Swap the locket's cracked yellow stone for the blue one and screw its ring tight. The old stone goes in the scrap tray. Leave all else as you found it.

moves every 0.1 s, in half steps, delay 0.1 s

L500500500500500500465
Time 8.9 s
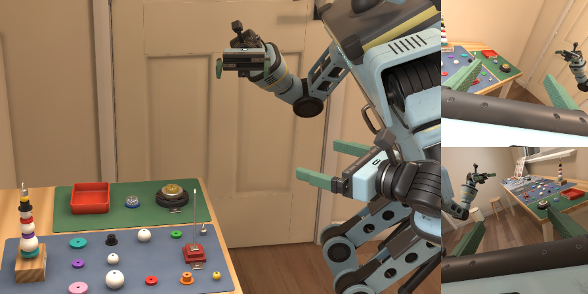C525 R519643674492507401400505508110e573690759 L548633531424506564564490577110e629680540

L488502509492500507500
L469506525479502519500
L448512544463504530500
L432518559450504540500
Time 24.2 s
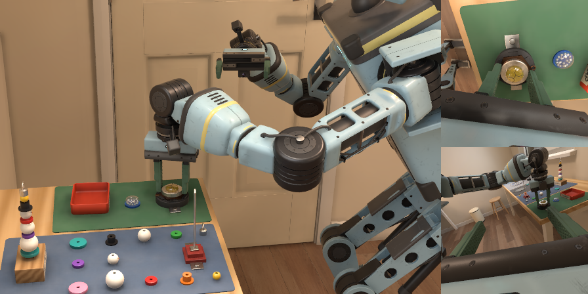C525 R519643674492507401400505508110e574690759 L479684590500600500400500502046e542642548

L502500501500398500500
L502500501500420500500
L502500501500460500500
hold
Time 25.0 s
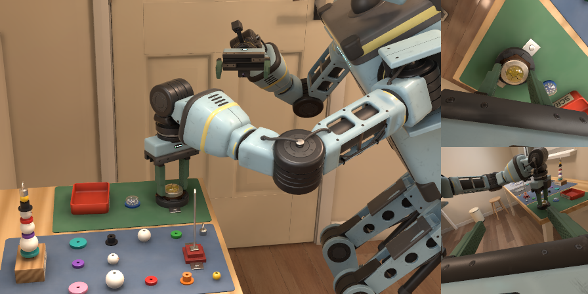C525 R519643674492507401400505508110e573690759 L479684590500600500420500440054e542644548

hold
L500502500500506500500
L500502500500542500500
L498500499500582500500
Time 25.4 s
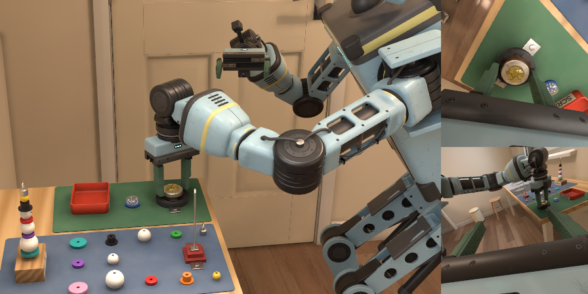C525 R519643674492507401400505508110e573690759 L480684590500600500416500445054e542644548

L498498499500600500500
L500500500501604498500
L500500500501604498500
L500500500500602500500
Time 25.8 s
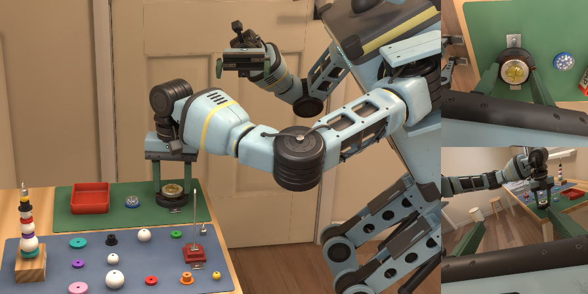C525 R519643674492507401400505508110e573690759 L479684590500600500403500526054e542641548

L500500500500604500500
L500498500501604498500
L500500500501604498500
L500500500500602500500
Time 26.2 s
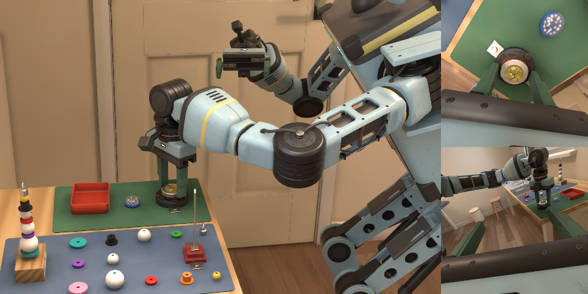C525 R519643674492507401400505508110e573690759 L479683590500600500441500581054e542640547

L500500500500602500500
L500498500501604498500
L500500500501604498500
L500502500500602500500
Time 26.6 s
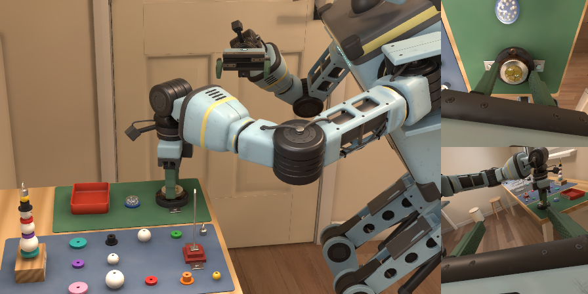C525 R519643674492507401400505508110e573690759 L479683590500600500515500599054e542638547

L500500500500602500500
L500500500501604498500
L498500499501604498500
L500500500501604498500
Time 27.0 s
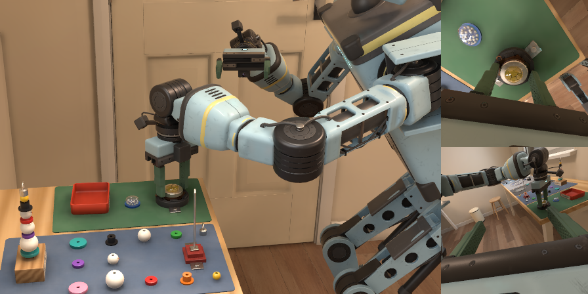C525 R519643674492507401400505508110e573690759 L479684590500600500580500560054e542637546

L501500498501602498500
L500500500501602498500
L500500500500604500500
L500500500500604500500
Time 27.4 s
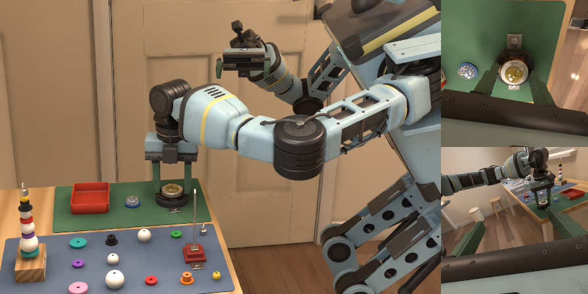C525 R519643674492507401400505508110e573690759 L479684590500600500599500487054e542635546

L500500500501604498500
L500500500501604498500
L500500500501602498500
L500500500501602498500
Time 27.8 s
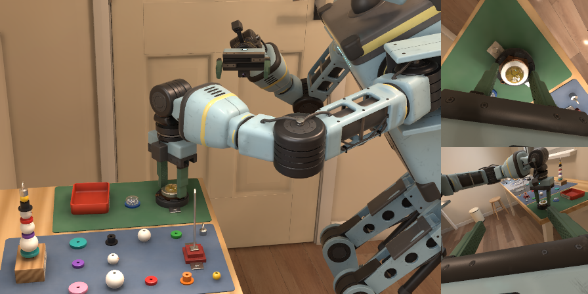C525 R519643674492507401400505508110e573690759 L479684590500600500561500421054e542634546

L500500500500604500500
L500500500500604500500e500486497
L498498499501604498500
L500498500501596498500
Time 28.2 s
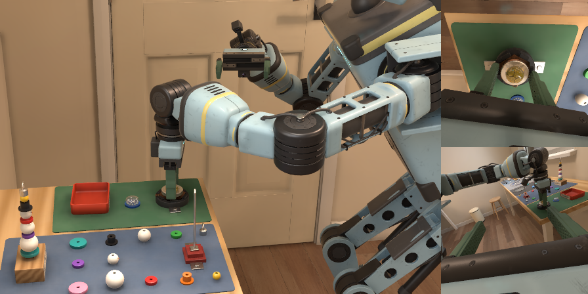C525 R519643674492507401400505508110e573690759 L479684590500600500488500401054e542632545

L500500500500560500500
hold
hold
L500500500500500500500
